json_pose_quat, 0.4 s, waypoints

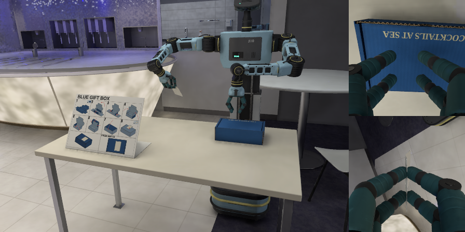R 172 -468 209, -62 32 -72, 64 -34 -69, 0, tips 19 -5 131, 19 6 131, -19 5 130, -19 -7 130. L 442 -5 148, 0 0 -100, -3 100 0, 26, tips 18 21 132, 19 -21 131, -19 -22 132, -19 21 131. Base. Camera 1924 168 612, -89 -32 -32, -33 94 -4
{"right": {"position": [0.172, -0.468, 0.209], "rotation": [0.319, -0.794, -0.479, 0.195], "gripper": 0.000, "thumb": [0.019, -0.005, 0.131], "index": [0.019, 0.006, 0.131], "middle": [-0.019, 0.005, 0.130], "ring": [-0.019, -0.007, 0.130]}, "left": {"position": [0.442, -0.005, 0.148], "rotation": [0.001, 0.015, -1.000, -0.001], "gripper": 0.026, "thumb": [0.018, 0.021, 0.132], "index": [0.019, -0.021, 0.131], "middle": [-0.019, -0.022, 0.132], "ring": [-0.019, 0.021, 0.131]}, "base": [0.000, 0.000, 0.000]}

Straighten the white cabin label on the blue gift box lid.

{"right": {"position": [0.219, -0.469, 0.211], "rotation": [0.248, -0.700, -0.626, 0.236], "thumb": [0.018, 0.006, 0.125], "index": [0.019, -0.010, 0.122], "middle": [-0.019, -0.009, 0.123], "ring": [-0.019, 0.008, 0.122]}, "left": {"position": [0.442, -0.006, 0.148], "gripper": 0.015, "thumb": [0.018, 0.015, 0.131], "index": [0.019, -0.017, 0.131], "middle": [-0.019, -0.015, 0.131], "ring": [-0.019, 0.016, 0.131]}}
